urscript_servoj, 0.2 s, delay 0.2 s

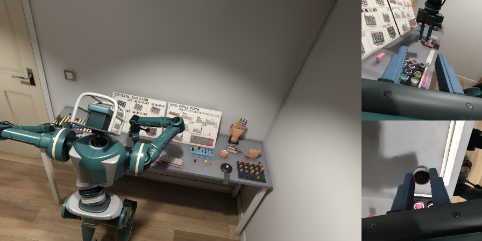R joints 106 32 -113 116 -85 75 -29, 388 -112 99, 2 -5 -100, -94 -33 0, 24. L joints 34 97 -69 119 14 56 50, 329 242 187, 26 -97 0, -97 -26 1, 44. Torso joints 335. Base. Camera -844 -373 1369, 78 -1 -63, 11 -98 16
servoj([1.8544, 0.5606, -1.9683, 2.0179, -1.4804, 1.3009, -0.5101]) # right
rq_move(200) # right
servoj([0.5987, 1.7012, -1.2013, 2.0828, 0.2365, 0.9804, 0.8696]) # left
rq_move(154) # left
set_torso([0.335])
set_base([0.000, 0.000, 0.0000])

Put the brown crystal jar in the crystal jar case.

servoj([1.7926, 0.2768, -1.9310, 1.9319, -1.4946, 1.2679, -0.5468]) # right
rq_move(254) # right
servoj([0.5995, 1.7026, -1.2003, 2.0840, 0.2369, 0.9804, 0.8711]) # left
set_base([0.000, 0.000, -0.0001])
